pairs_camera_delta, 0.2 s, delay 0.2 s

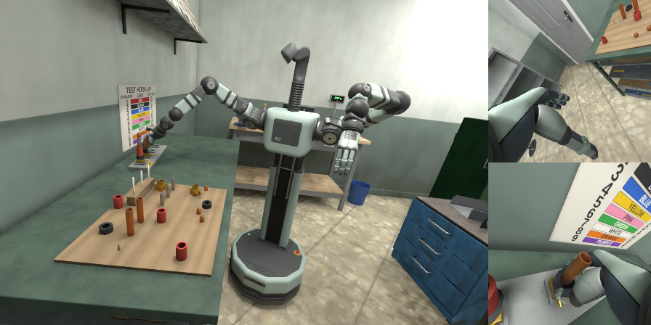R -530 -70 1184, -34 94 8, -70 -31 64, 29, tips 12 19 104, 20 60 105, 5 61 105, -8 36 47. L 305 11 706, -11 93 34, 41 -27 87, 81, tips 13 10 103, 18 -89 104, 3 -89 105, -11 -90 102. Base. Camera 455, 11 -93 -34

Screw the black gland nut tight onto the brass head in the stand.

R: position x=+0 y=+0 z=+1 rotation rx=-0.5 ry=+0.3 rz=+0.1 grip=-15 thumb thumb_x=+1 thumb_y=+9 thumb_z=-1 index index_x=+0 index_y=-5 index_z=-1 middle middle_x=+0 middle_y=-5 middle_z=-1 ring ring_x=+0 ring_y=+0 ring_z=+0 | L: position x=+0 y=-2 z=+1 rotation rx=-0.1 ry=+0.0 rz=+0.1 | base forward=+0 left=+0 turn_left=+0.0
